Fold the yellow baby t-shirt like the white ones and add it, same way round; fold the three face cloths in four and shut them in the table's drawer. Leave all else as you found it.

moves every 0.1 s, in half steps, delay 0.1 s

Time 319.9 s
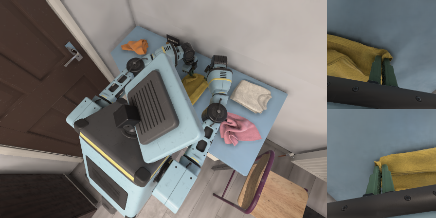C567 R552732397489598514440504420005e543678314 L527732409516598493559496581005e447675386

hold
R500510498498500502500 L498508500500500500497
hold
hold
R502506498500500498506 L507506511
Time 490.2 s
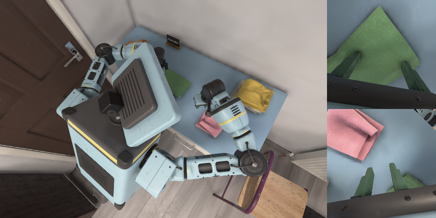C567 R532701336489599508402490485034e566664261 L477731413500600507503493600093e400670413

L499502516
L501502512
hold
hold
hold
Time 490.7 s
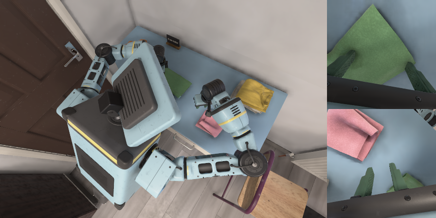C567 R532701335489599508402490485034e566664261 L477731416500600508503492600106e400670413

L498482502502498500496
L498466504
L499464506502498500496
L497474506500496500496
L497484506498486498496
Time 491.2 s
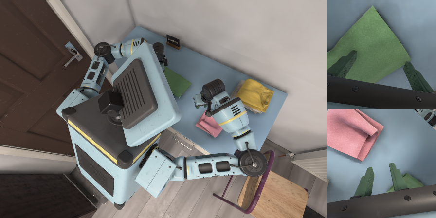C567 R532701336489599508402490485034e566664261 L477726416500600508502492600100e400668413

L497492506494474499496
L496498504492468499496
L497498506494466497496
L497498508494468497496
L495498508494468497496e490494501
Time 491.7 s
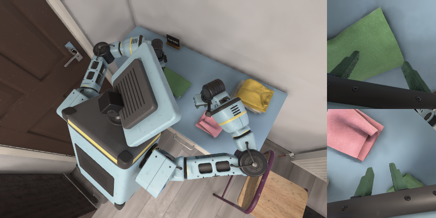C567 R532701336489599508402490485034e566664261 L476723418501600504479496598090e399668413

L493500509494468497496
L493498511494468497496
L493500511492468497496
L495498512492466497496
L493500513494466497496
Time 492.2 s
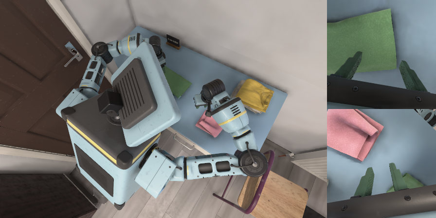C567 R532701336489599508402490485034e566664261 L474723420503600498451503587080e396668413

L491500515494468497496
L491500517494468497496
L491498515494470497496
L495498508496482498496
L498500504498494498496
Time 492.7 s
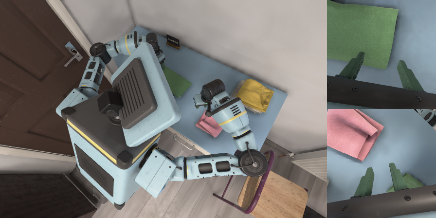C567 R532701336489599508402490485034e566664261 L472723424508600494427510568070e392669414

L500502500500500500496
L500500500500500500496
L500500500500500500496
L500500500500500500496
L500500500500500500496
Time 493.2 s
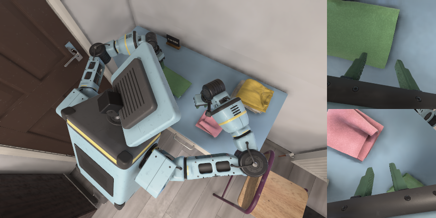C567 R532701336489599508402490485034e566664261 L472722425508599493425511566060e392670414

L500500500500500500496
L500500500500500500496
L500500500500500500496
L500500500500500500496
L500500500500500500496
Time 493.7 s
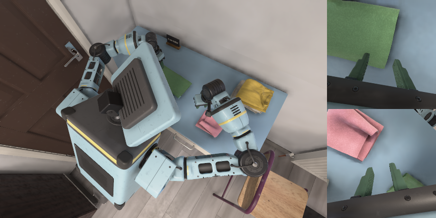C567 R532701336489599508402490485034e566664261 L472722425508599493425511566050e392670414

L500500500500500500496
L500500500500500500496
L500500500500500500496
L500500500500500500496
L500500500500500500496
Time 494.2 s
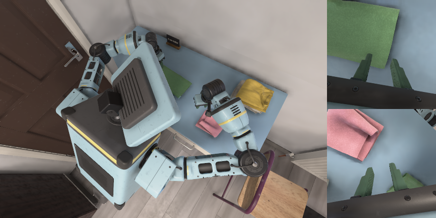C567 R532701336489599508402490485034e566664261 L472722425508599493425511566040e392670414

L500506500500500500496
L500516502
L498522502
L498520502
L498516502e502500502
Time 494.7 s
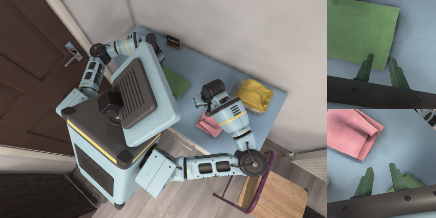C567 R532701336489599508402490485034e566664261 L472725425508599493425511566034e392671414

L500516502
L500514500
L500512500
L500512500
L500512500
